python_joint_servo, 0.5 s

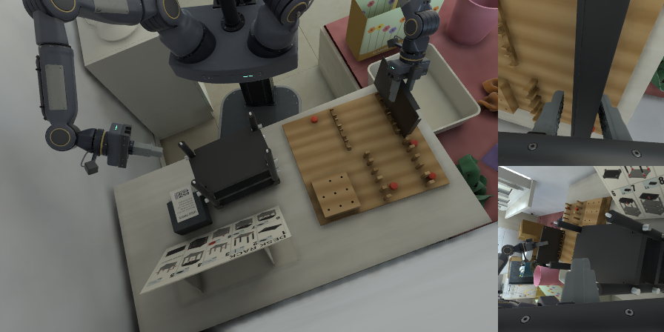R joints 10 38 -1 78 43 78 127, 542 -134 359, 0 88 -48, 47 -42 -77, 0. L joints -54 -61 -97 107 -64 45 -7, 265 557 131, 46 -8 -88, -32 91 -25, 40. Torso joints 580. Base. Camera 853 252 1092, -34 -17 -93, -5 98 -17
right.servo_j([0.168, 0.656, -0.023, 1.359, 0.743, 1.358, 2.211])
right.gripper.move(0.000)
left.servo_j([-0.941, -1.060, -1.701, 1.861, -1.117, 0.778, -0.126])
left.gripper.move(0.040)
torso.move(0.580)
base.move(0.000, 0.000, 0.000)

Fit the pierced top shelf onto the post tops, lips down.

left.servo_j([-0.969, -1.071, -1.735, 1.855, -1.143, 0.754, -0.109])
left.gripper.move(0.000)
